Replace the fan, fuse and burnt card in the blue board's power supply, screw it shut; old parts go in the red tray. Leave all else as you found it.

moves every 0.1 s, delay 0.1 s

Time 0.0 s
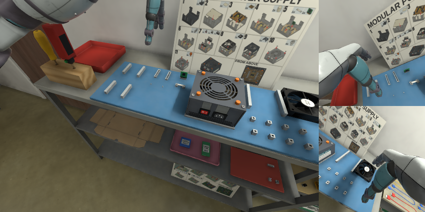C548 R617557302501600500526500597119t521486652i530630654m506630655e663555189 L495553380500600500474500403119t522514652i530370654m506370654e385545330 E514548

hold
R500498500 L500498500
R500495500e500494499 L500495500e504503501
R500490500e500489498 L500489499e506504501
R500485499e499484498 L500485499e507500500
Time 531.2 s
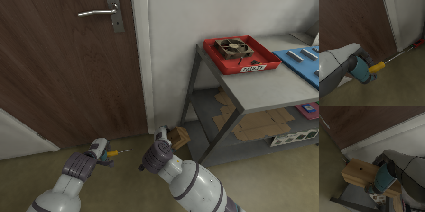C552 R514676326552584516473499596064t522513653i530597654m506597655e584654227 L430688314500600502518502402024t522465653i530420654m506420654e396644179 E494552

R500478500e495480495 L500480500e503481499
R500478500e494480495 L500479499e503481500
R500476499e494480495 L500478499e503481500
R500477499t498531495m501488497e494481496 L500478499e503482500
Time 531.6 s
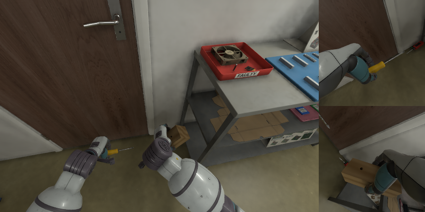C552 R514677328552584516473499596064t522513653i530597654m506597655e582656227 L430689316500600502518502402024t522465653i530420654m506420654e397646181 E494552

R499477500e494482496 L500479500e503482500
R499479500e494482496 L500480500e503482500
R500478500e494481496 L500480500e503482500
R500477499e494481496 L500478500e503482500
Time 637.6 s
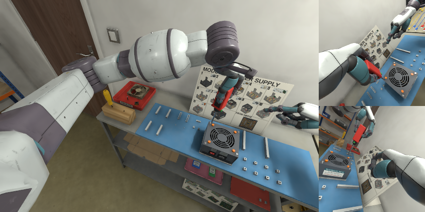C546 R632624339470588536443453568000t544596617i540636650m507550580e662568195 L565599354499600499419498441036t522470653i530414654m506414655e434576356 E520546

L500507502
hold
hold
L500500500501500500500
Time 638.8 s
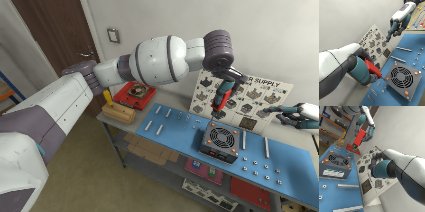C546 R632624340470588536443453568000t544596617i540636650m507550580e663568196 L566605356500600501418500443036t522470653i530414654m506414655e433579355 E520546

L500509500
hold
hold
hold
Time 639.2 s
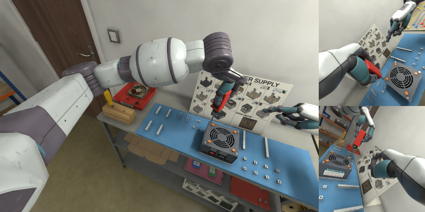C546 R632625340470588536443453568000t544596617i540636650m507550580e663568196 L566605356500600501418501443035t522470653i530414654m506414654e433579355 E520546

hold
L499508501
hold
hold
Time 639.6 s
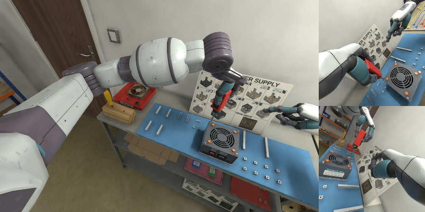C546 R632625340470588536443453568000t544596617i540636650m507550580e663568196 L566605356500600501418501443035t522470653i530414654m506414654e433580355 E520546

L500507501
hold
L500507501
hold
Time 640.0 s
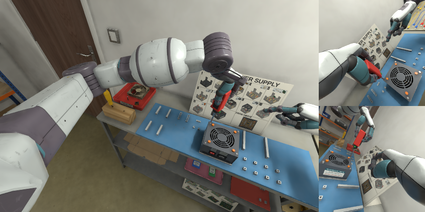C546 R632624340470588536443453568000t544596617i540636650m507550580e663568196 L566605356500600501418501443035t522470653i530414654m506414654e433580355 E520546

L500508501
hold
hold
hold
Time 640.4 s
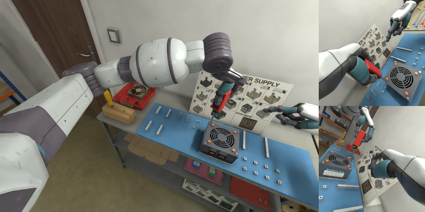C546 R632624340470588536443453568000t544596617i540636650m507550580e663568196 L566606356500600501418501443035t522470653i530414654m506414654e433580355 E520546

hold
L499508500t502471492i500519495m500511496
hold
L500508501
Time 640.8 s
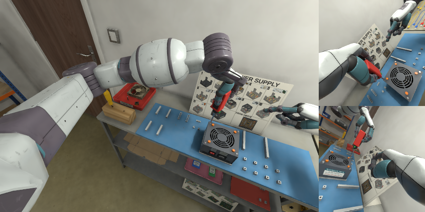C546 R632624340470588536443453568000t544596617i540636650m507550580e663568196 L566606356500600501418501443035t522470653i530414654m506414654e433580355 E520546

hold
L500508501
hold
hold
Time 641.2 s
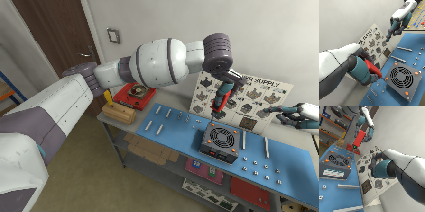C546 R632624340470588536443453568000t544596617i540636650m507550580e663568196 L566606357500600501418501443035t525470653i530413654m505416654e433580355 E520546

Lt497471492m501508497
hold
L500509500t492471492
hold
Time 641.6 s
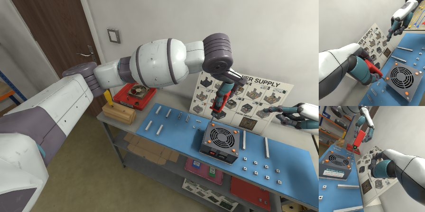C546 R632624340470588536443453568000t544596617i540636650m507550580e663568196 L566606357500600501419501442034t530470653i529413654m506418653e433580355 E520546

Lt489471492i501521495
hold
Lt488471492
L501508500
L501505500t487472491
L501503500500501501500
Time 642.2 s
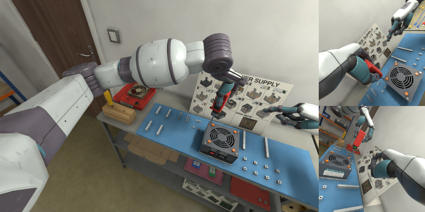C546 R632624340470588536443453568000t544596617i540636650m507550580e663568196 L566606356500600501419501441034t529470653i529412654m506417653e434580355 E520546

L500502501500495501500t486472491m501506498
L500502501500488500500
L500502501500484500500t486472491
L500502501500483500500
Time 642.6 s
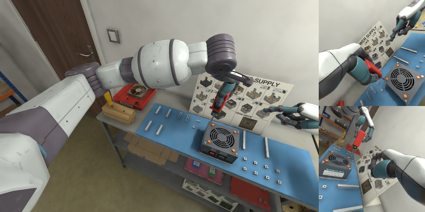C546 R632624340470588536443453568000t544596617i540636650m507550580e663568196 L566606356500600500429500429035t523470653i530413654m506415654e436581355 E520546

L500502502501482501500
L500502501501483501500
L501502500500489501500t498472492i500518495m500512496
L500502500
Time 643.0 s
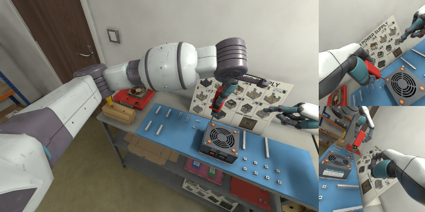C546 R632624340470588536443453568000t544596617i540636650m507550580e662568196 L566606357500600501448501415035t514470652i531416654m507412654e442582355 E520546

Lt503472493i500516496
hold
Lt505472492
L500501500500499501500
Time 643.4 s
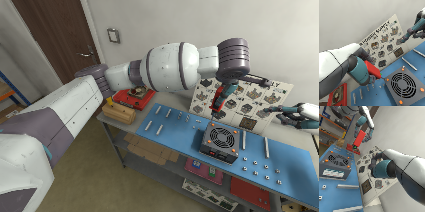C546 R632624340470588536443453568000t544596617i540636650m507550580e663568196 L566606357500600501448501415036t514470653i531416654m507412654e443581355 E520546

L500499500500497501500
L501498500500496500500t506471492i499515496e504496501
L500497500500496500500
L500494500
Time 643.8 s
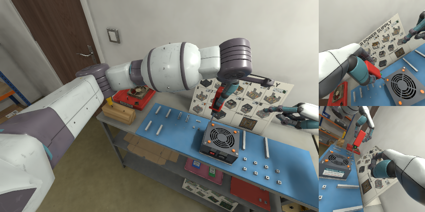C546 R632624340470588536443453568000t544596617i540636650m507550580e662568196 L566605357500600501452501412036t516470653i531415654m507413654e443581355 E520546

L500493499500499501500
L500495500500499501500t506471492i499516495
hold
hold
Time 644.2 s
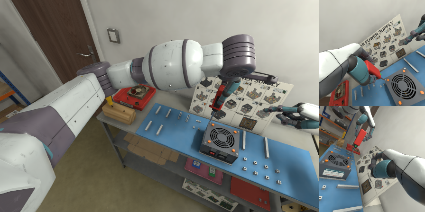C546 R632624340470588536443453568000t544596617i540636650m507550580e663568196 L566603357499600501454500411036t518471653i531415654m507413654e445580355 E520546

Lt506470492
L500498499
L502491498500501500500
L506485497500503500500
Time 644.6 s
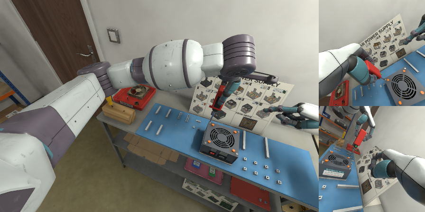C546 R632624340470588536443453568000t544596617i540636650m507550580e663568196 L566602356499600501453500412036t520471653i531415654m506414654e445579355 E520546

L518487492500508500500
L530494485500514500500
L537499481500517500500e524497500
L539499481500518500500e524497500
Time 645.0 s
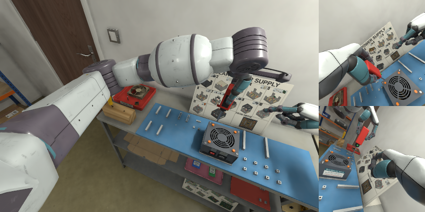C546 R632624340470588536443453568000t544596617i540636650m507550580e663568196 L576599351499600501439500421036t520471653i531415654m506414654e453577356 E520546

L538499482499518499500t505470491i499517495e524498499
L537501482499518499500e524500498
L531501484500516499500
L525502487500512499500
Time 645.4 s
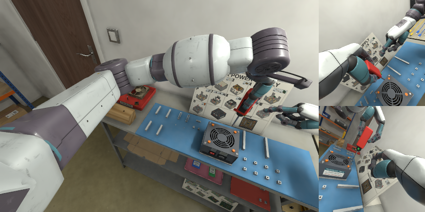C546 R632624339470588536443453568000t544596617i540636650m507550580e662568196 L591599344499600501422500438036t521470653i530414654m506414654e463576355 E520546

L516506492500507499500
L508509496500504499500
L502507499
hold
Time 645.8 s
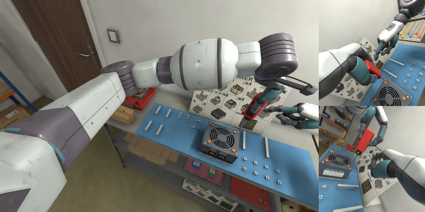C546 R632624339470588536443453568000t544596617i540636650m507550580e662568196 L596602342500600501417500444036t521470653i530414654m506414654e466578354 E520546

hold
hold
hold
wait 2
L500502499
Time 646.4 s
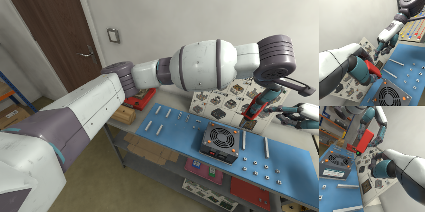C546 R632624339470588536443453568000t544596617i540636650m507550580e662568196 L596603342500600501417500444036t521470653i530414654m506414654e465579354 E520546

L500505498500500499500
L500508498
L500509500
L500509500t505471492i500518495
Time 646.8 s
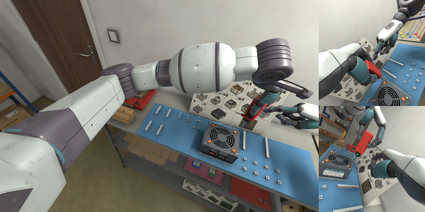C546 R632624339470588536443453568000t544596617i540636650m507550580e663568196 L596605342501600501417501444036t521470653i530414654m506414654e465580353 E520546

hold
hold
L501509502
hold
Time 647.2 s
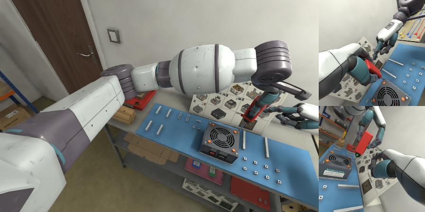C546 R632625340470588536443453568000t544596617i540636650m507550580e663568196 L596605342501600501417502444035t523470653i530414654m506415654e465581354 E520546

L500508501
Lt501470491i499519495m500509498
hold
hold
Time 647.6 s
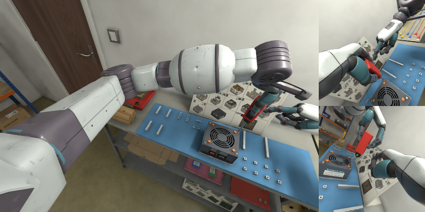C546 R632624340470588536443453568000t544596617i540636650m507550580e663568196 L596605342501600501417501444035t522470653i530414654m506414654e465581354 E520546

L500508501
hold
hold
L500508501
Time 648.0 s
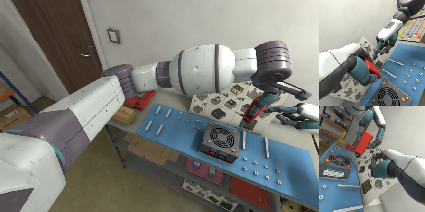C546 R632624340470588536443453568000t544596617i540636650m507550580e663568196 L596605342501600501417502444035t522470653i530414654m506414654e465581354 E520546

hold
L500509501
hold
hold
